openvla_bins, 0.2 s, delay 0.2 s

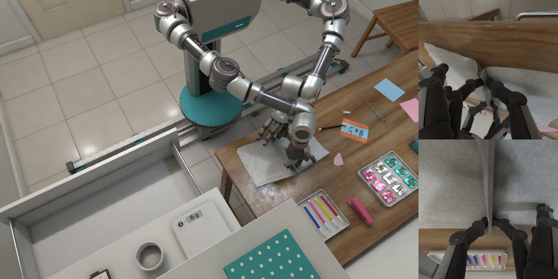R 343 110 1188, 6 66 75, 87 -40 28, 0, tips 0 -6 146, 23 89 139, 0 11 147, -23 89 139. L 287 -8 1243, -14 85 51, 88 -13 46, 0, tips 0 4 145, 23 -78 145, 0 -13 147, -23 -77 145. Base. Camera 1857, 1 -49 -87

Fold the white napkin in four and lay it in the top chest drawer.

128 119 115 135 135 121 0 128 125 132 128 125 130 128 132 135 128 125 130 126 121 116 128 128 128 1 128 128 128 128 128 128 128 128 128 128 128 128 128 128 128
